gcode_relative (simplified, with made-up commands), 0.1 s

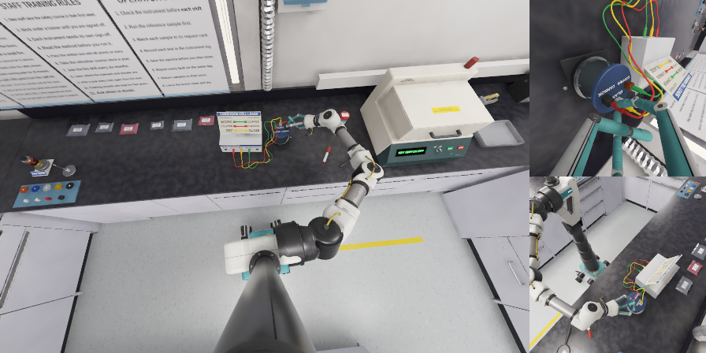R 726 -275 156, 44 63 -63, 50 41 76, 35, tips 0 54 155, 9 -1 196, -9 4 197. Base. Camera 32 -19 1109, 36 -5 -93, -16 -99 0

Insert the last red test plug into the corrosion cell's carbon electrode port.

G91 G1 X0.0 Y0.0 Z0.0 A0.0 B0.0 C0.0 S53.0
M100 (index) -3.0 -1.0 -2.0
M100 (middle) 0.0 0.0 -1.0
